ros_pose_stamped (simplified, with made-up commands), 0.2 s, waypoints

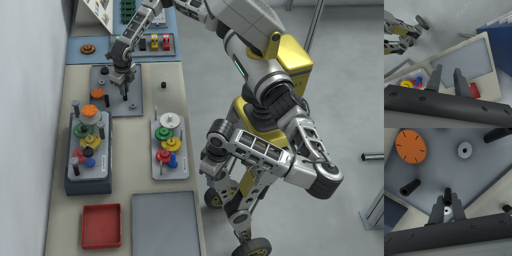R 436 -323 906, 0 0 -100, -79 -61 0, 17. L 333 325 1121, 0 0 -100, 80 59 1, 26. Base. Camera 726 1016 2261, -27 -60 -76, -93 36 5
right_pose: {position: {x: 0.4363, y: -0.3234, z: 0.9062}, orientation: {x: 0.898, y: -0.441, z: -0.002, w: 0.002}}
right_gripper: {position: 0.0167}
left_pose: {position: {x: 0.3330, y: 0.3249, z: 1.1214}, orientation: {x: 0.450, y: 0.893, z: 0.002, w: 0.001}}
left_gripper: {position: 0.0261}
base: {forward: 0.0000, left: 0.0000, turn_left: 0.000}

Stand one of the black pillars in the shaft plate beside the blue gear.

right_pose: {position: {x: 0.4359, y: -0.3129, z: 0.9199}, orientation: {x: 0.902, y: -0.433, z: -0.001, w: 0.001}}
right_gripper: {position: 0.0000}
base: {forward: -0.0001, left: 0.0000, turn_left: 0.000}
